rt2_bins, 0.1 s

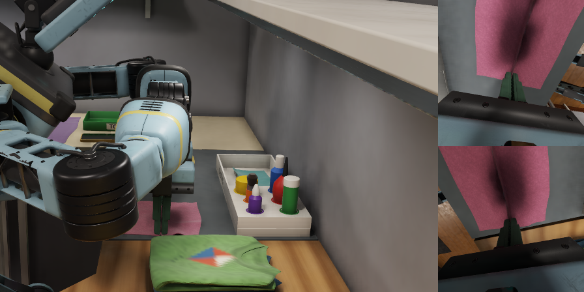R 395 -261 794, -1 -1 -100, 99 -16 -1, 2. L 420 -124 794, 0 0 -100, -99 16 0, 3. Base. Camera 241 -1248 1239, 24 93 -28, 97 -24 5

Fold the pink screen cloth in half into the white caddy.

0 128 128 137 128 128 128 251 128 128 136 128 128 128 243 128 128 128
